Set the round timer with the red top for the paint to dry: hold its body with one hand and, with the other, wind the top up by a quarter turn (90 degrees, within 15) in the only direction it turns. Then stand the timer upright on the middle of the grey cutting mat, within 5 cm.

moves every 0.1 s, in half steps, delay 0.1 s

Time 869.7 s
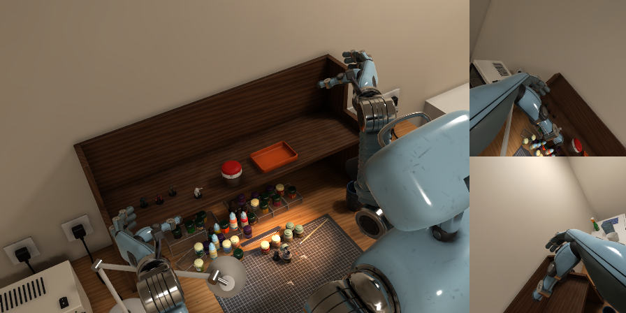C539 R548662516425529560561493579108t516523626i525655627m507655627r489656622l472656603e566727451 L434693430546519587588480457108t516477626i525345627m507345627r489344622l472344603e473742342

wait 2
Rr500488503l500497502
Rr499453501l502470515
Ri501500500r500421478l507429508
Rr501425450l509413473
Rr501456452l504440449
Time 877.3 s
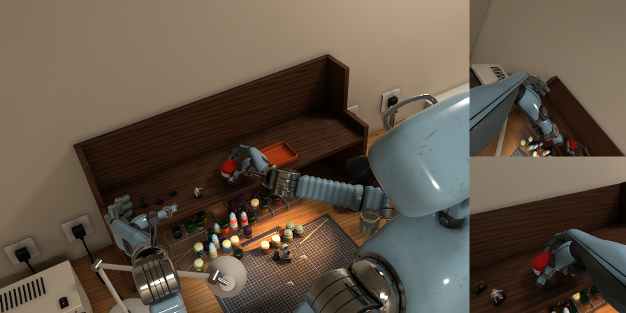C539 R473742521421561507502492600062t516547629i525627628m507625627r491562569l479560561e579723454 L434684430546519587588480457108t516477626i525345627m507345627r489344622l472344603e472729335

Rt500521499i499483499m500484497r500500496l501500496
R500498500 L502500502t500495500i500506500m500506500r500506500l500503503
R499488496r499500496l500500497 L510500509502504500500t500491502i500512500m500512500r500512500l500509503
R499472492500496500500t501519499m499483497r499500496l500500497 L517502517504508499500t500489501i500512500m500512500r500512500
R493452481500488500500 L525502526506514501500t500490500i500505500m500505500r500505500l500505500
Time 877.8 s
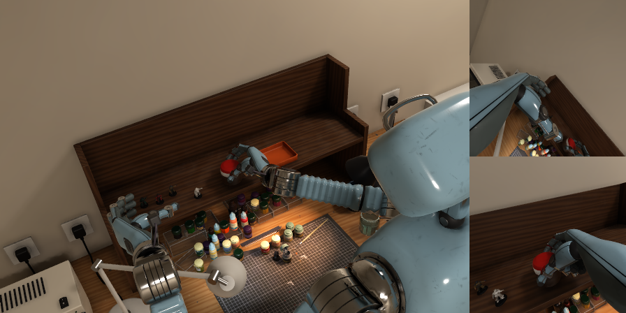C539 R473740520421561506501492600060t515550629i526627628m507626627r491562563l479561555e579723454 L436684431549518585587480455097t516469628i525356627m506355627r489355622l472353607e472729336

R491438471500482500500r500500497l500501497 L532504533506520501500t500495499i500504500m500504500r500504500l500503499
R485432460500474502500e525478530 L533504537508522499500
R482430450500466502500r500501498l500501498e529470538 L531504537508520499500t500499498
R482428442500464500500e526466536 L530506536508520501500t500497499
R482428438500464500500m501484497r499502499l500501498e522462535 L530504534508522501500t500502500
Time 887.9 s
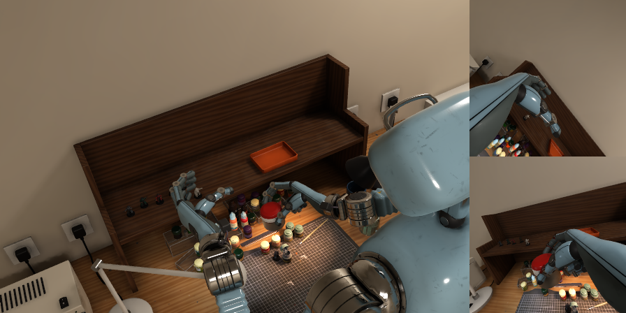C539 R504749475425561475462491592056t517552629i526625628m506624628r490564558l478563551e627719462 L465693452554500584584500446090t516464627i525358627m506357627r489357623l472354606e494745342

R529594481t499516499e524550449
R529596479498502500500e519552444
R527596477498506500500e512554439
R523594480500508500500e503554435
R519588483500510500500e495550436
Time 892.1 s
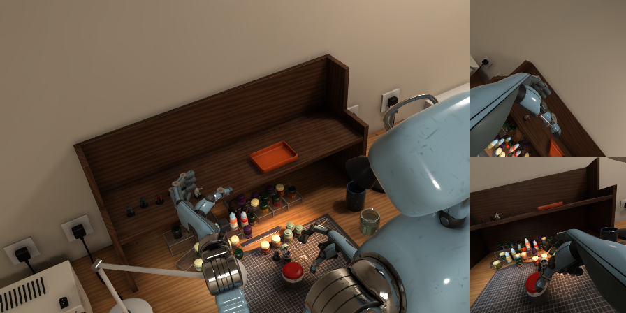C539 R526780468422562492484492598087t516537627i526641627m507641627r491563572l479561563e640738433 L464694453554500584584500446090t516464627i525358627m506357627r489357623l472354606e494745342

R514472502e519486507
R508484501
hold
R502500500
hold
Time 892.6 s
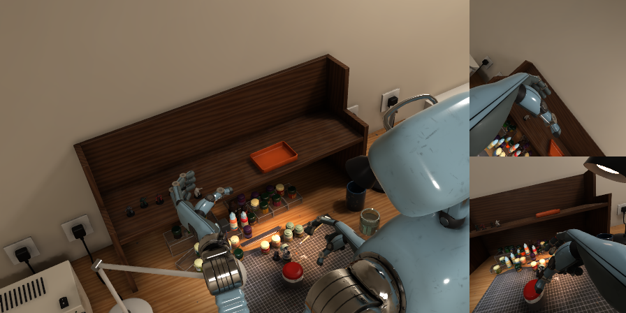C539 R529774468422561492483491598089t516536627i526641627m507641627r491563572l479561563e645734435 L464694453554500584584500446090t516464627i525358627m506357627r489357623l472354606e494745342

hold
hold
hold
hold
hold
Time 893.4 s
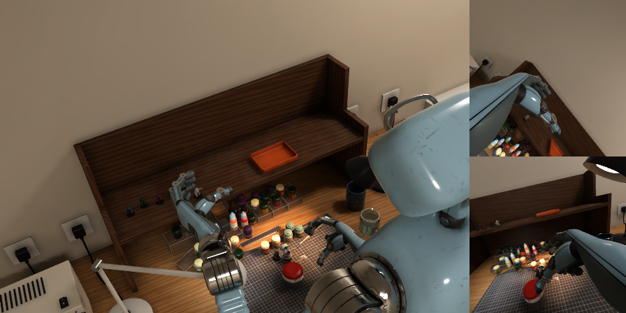C539 R530774468421561492483491598089t516536627i526641627m507641627r491563572l479561563e645735435 L464694453554500584584500446090t516464627i525358627m506357627r489357623l472354606e494745342

hold
hold
hold
hold
hold
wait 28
done
